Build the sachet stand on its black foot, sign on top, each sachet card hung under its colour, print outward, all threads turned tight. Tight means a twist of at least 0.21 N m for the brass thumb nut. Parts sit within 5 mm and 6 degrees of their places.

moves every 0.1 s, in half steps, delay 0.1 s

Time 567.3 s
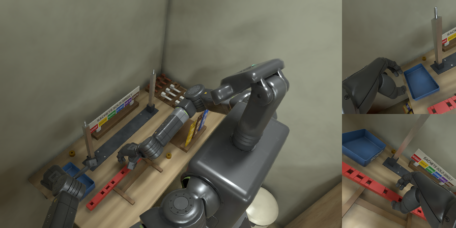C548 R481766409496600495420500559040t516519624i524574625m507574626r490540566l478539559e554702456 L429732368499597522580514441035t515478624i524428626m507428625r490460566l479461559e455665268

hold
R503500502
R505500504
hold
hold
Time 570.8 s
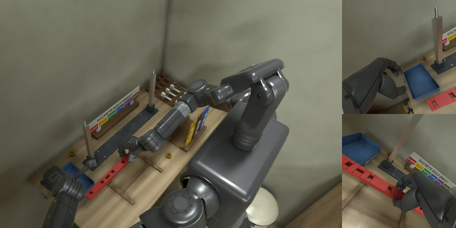C548 R481755416495600495419499559023t515527624i524565625m506564626r490541558l478541553e557695462 L428732368499598522580514441035t515478624i524428626m507428625r490460566l479461559e455665268

R499402563r500501498l500501498e520438546
R499402563e524442541
R499400563e525440537
R499400563r500501499e524438534
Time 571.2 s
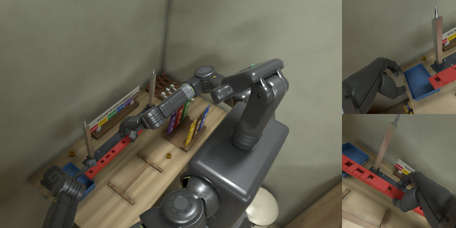C548 R481736429495600495419499559023t515527624i524565625m506564626r490542556l478542551e562683471 L428732368499597522580514441035t515478624i524428626m507428625r490460566l479461559e455665268

R498402564e527440531
R498400564e526438528
R497400566
R495402565
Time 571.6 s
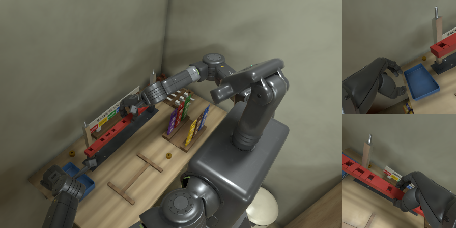C548 R480716442495600495419499559023t515527624i524565625m506564626r490542556l478542551e567671477 L428732368499598522580514441035t515478624i524428626m507428625r490460566l479461559e455665268

R493404565
R486408567
R475418572
R469450560
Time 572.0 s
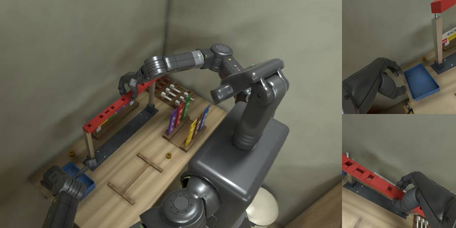C548 R477699456495600495419500559023t515527624i524565625m506564626r490542556l478542551e570662479 L429732368499598522580514441035t515478624i524428626m507428625r490460566l479461559e455665268

R467496543e484496495
R477524520e488506496
R489520507
hold
